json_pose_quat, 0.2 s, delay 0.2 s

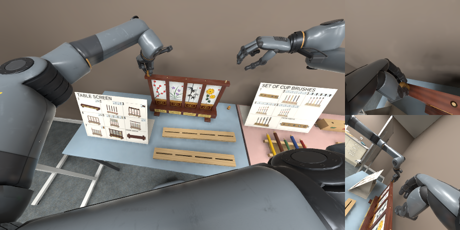R 499 -402 453, 24 43 -87, 44 75 49, 31, tips 17 23 124, 26 70 124, 6 70 124, -13 40 67. L 707 -2 331, 7 2 -100, -91 -42 -7, 12, tips 17 -32 123, 25 -59 125, 6 -60 124, -13 -42 59. Base. Head -12 55. Camera 120 -15 722, 56 -12 -82, -21 -98 0
{"right": {"position": [0.499, -0.402, 0.453], "rotation": [0.062, 0.250, 0.934, 0.247], "gripper": 0.031, "thumb": [0.017, 0.023, 0.124], "index": [0.026, 0.070, 0.124], "middle": [0.006, 0.070, 0.124], "ring": [-0.013, 0.040, 0.067]}, "left": {"position": [0.707, -0.002, 0.331], "rotation": [0.026, -0.842, 0.538, -0.023], "gripper": 0.012, "thumb": [0.017, -0.032, 0.123], "index": [0.025, -0.059, 0.125], "middle": [0.006, -0.060, 0.124], "ring": [-0.013, -0.042, 0.059]}, "base": [0.000, 0.000, 0.000], "head": [-0.208, 0.960]}

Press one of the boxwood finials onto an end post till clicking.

{"right": {"position": [0.499, -0.401, 0.452], "index": [0.026, 0.071, 0.124]}, "left": {"position": [0.707, -0.002, 0.329], "rotation": [0.026, -0.842, 0.538, -0.022], "gripper": 0.017, "thumb": [0.017, -0.029, 0.123], "index": [0.025, -0.062, 0.125], "middle": [0.006, -0.063, 0.124]}}
